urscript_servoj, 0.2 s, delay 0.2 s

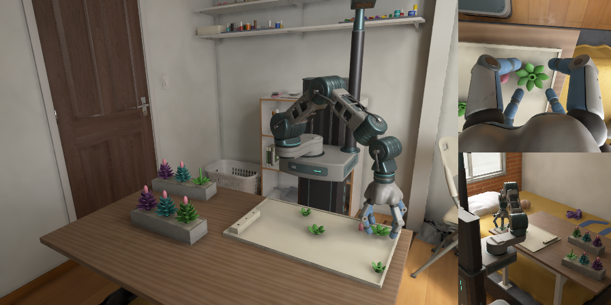R joints 9 -73 45 85 -2 47 17, 418 398 38, -1 5 -100, 66 75 4, 76, tips 0 -47 158, 47 0 157, 0 47 158, -47 0 157. Torso joints 585. Base. Camera 1450 539 601, -78 -55 -30, -57 82 -4
servoj([0.1484, -1.2666, 0.7850, 1.4878, -0.0422, 0.8216, 0.2974])
rq_move(134)
set_thumb([0.000, -0.047, 0.158])
set_index([0.047, 0.000, 0.157])
set_middle([0.000, 0.047, 0.158])
set_ring([-0.047, 0.000, 0.157])
set_torso([0.585])
set_base([0.000, 0.000, 0.0000])

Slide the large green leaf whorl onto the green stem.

servoj([0.1465, -1.2649, 0.8029, 1.4896, -0.0409, 0.8002, 0.2961])
set_thumb([0.000, -0.047, 0.157])
set_index([0.048, 0.000, 0.157])
set_ring([-0.048, 0.000, 0.157])
set_base([0.000, 0.000, -0.0003])
